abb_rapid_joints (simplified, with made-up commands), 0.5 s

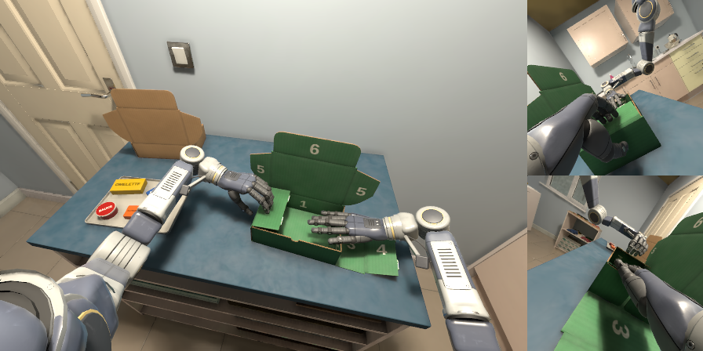R joints 42 36 -48 66 90 -92 -81, 463 -121 866, -11 45 -88, 7 89 45, 28, tips 55 104 75, 26 141 100, 5 153 102, -17 142 101, -40 122 86. L joints 36 49 -50 54 110 -99 -85, 485 115 940, -19 -58 -79, 8 80 -60, 48, tips 15 -15 124, 21 -79 126, 4 -77 124, -12 -79 122, -28 -82 109. Torso joints 601. Base. Head 12 45. Camera 109 19 1465, 69 15 -71, 21 -98 0
T_ROB_R: MoveAbsJ [42.0,35.8,-48.3,66.1,90.1,-92.1,-81.0], v10, fine, tool0;
T_ROB_R: g_MoveTo 28.3;
T_ROB_R: Set_thumb [55.5,103.7,75.0];
T_ROB_R: Set_index [26.3,140.8,100.4];
T_ROB_R: Set_middle [4.5,153.1,102.1];
T_ROB_R: Set_ring [-17.1,142.2,101.1];
T_ROB_R: Set_little [-40.2,122.5,85.9];
T_ROB_L: MoveAbsJ [35.5,49.2,-50.4,54.3,109.5,-98.6,-85.4], v10, fine, tool0;
T_ROB_L: g_MoveTo 48.2;
T_ROB_L: Set_thumb [15.2,-14.9,124.3];
T_ROB_L: Set_index [20.9,-79.0,125.6];
T_ROB_L: Set_middle [4.0,-77.3,124.0];
T_ROB_L: Set_ring [-12.4,-79.4,121.6];
T_ROB_L: Set_little [-27.7,-81.6,108.9];
Set_torso [600.7];
Set_base [0.0,0.0,0.0];
Set_head [12.1,44.9];

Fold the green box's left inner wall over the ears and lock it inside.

T_ROB_R: MoveAbsJ [41.5,35.5,-48.7,64.2,89.5,-91.8,-81.4], v20, fine, tool0;
T_ROB_R: g_MoveTo 31.5;
T_ROB_R: Set_thumb [58.4,100.6,77.1];
T_ROB_R: Set_index [26.8,143.1,97.2];
T_ROB_R: Set_middle [4.4,152.7,102.3];
T_ROB_R: Set_ring [-17.3,144.6,97.7];
T_ROB_R: Set_little [-41.1,122.0,85.1];
T_ROB_L: MoveAbsJ [36.0,49.6,-53.1,56.4,108.3,-95.9,-84.2], v30, fine, tool0;
T_ROB_L: g_MoveTo 43.1;
T_ROB_L: Set_thumb [15.2,-19.9,124.3];
T_ROB_L: Set_index [20.9,-74.0,125.6];
T_ROB_L: Set_middle [4.0,-80.6,126.0];
T_ROB_L: Set_ring [-12.4,-74.4,121.6];
T_ROB_L: Set_little [-27.7,-75.6,108.9];
Set_base [0.0,-0.1,0.0];
